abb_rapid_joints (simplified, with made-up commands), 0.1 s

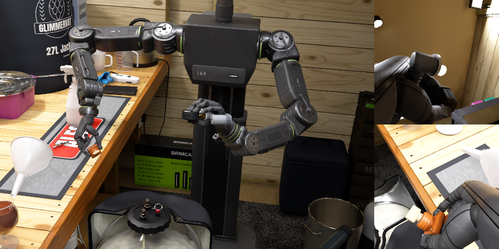R joints 58 86 -78 114 62 -47 108, 474 -367 957, 21 59 -78, 56 -73 -39, 18, tips 11 18 104, 12 60 105, 5 38 53, -9 35 47, -18 35 43. L joints 54 19 -56 70 -155 -44 -162, 639 -26 1197, 61 -78 13, 27 5 -96, 15, tips 12 -23 105, 17 -50 105, 4 -52 105, -10 -51 101, -23 -47 92. Torso joints 779. Camera 1878 141 1762, -89 -13 -43, -16 99 3
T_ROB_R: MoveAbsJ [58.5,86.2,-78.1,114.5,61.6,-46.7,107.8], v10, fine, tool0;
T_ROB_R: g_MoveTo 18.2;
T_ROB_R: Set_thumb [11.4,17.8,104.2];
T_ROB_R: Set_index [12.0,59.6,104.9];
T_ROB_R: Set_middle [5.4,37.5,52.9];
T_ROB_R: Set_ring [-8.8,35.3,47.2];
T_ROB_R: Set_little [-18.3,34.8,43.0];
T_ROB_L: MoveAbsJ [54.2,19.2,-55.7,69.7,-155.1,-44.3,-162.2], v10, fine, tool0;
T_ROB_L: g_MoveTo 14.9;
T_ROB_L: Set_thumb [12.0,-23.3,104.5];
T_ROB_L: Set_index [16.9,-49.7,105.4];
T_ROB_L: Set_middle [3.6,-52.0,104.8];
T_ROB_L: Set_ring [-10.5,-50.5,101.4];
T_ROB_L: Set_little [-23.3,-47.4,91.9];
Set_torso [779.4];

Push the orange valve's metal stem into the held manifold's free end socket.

T_ROB_R: MoveAbsJ [57.4,81.0,-77.0,113.7,69.7,-36.5,105.7], v300, fine, tool0;
T_ROB_R: g_MoveTo 3.0;
T_ROB_R: Set_thumb [15.1,51.8,90.4];
T_ROB_R: Set_index [18.7,26.7,89.7];
T_ROB_R: Set_ring [-9.0,35.5,46.9];
T_ROB_R: Set_little [-18.0,34.7,42.9];
T_ROB_L: MoveAbsJ [55.6,19.9,-57.2,69.5,-157.5,-42.6,-164.0], v60, fine, tool0;
T_ROB_L: g_MoveTo 0.6;
T_ROB_L: Set_thumb [15.2,-57.3,88.6];
T_ROB_L: Set_index [16.6,-28.9,95.6];
T_ROB_L: Set_middle [3.5,-43.3,101.2];
T_ROB_L: Set_ring [-9.8,-47.0,100.2];
T_ROB_L: Set_little [-23.2,-48.1,91.9];
